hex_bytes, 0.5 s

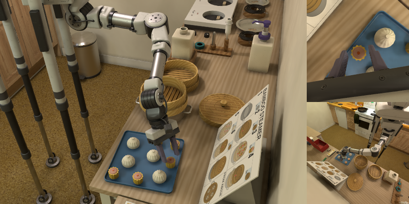R 35 913 795, 27 89 -37, -80 -1 -60, 46. Base. Camera 972, -2 64 77, 100 3 0

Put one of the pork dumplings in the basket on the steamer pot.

76C7FD92280080080094D800800800
